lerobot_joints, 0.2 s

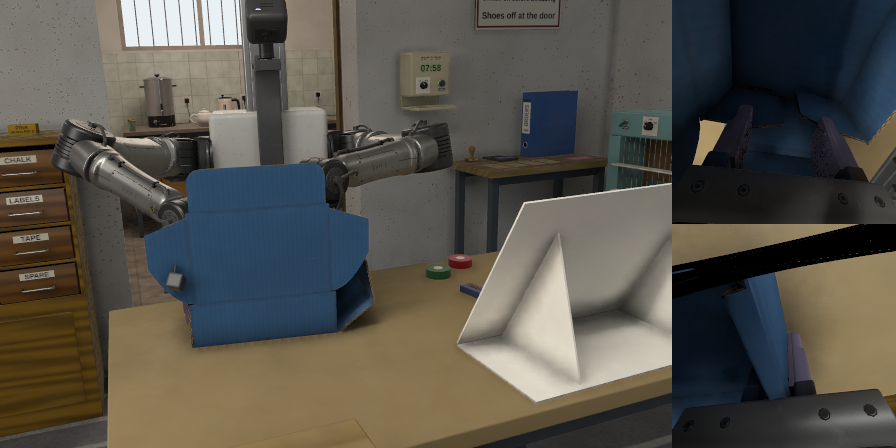R joints 105 27 -120 82 107 -70 47, 608 -175 30, 0 -1 -100, 2 -100 1, 11. L joints 97 17 -98 75 98 -86 -32, 611 60 85, 1 0 -100, -100 -2 -1, 60. Torso joints 174. Base. Camera 1623 -72 431, -96 15 -24, 16 99 -3
{"right_j1.pos": 104.7, "right_j2.pos": 27.4, "right_j3.pos": -119.7, "right_j4.pos": 81.9, "right_j5.pos": 106.9, "right_j6.pos": -70.2, "right_j7.pos": 46.9, "right_grip.pos": 12, "left_j1.pos": 97.5, "left_j2.pos": 17.4, "left_j3.pos": -98.3, "left_j4.pos": 75.2, "left_j5.pos": 97.8, "left_j6.pos": -85.6, "left_j7.pos": -31.7, "left_grip.pos": 64, "t1.pos": 174.2, "forward.pos": 0.0, "left.pos": 0.0, "turn_left.pos": 0.0}

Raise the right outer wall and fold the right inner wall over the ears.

{"right_j1.pos": 102.9, "right_j2.pos": 27.6, "right_j3.pos": -120.1, "right_j4.pos": 82.6, "right_j5.pos": 105.6, "right_j6.pos": -68.0, "right_j7.pos": 47.7, "right_grip.pos": 8, "left_j1.pos": 96.9, "left_j2.pos": 17.6, "left_j3.pos": -98.6, "left_j4.pos": 75.4, "left_j5.pos": 97.8, "left_j6.pos": -85.4, "left_j7.pos": -31.9, "left_grip.pos": 64, "t1.pos": 172.6, "forward.pos": 0.0, "left.pos": 0.0, "turn_left.pos": 0.0}
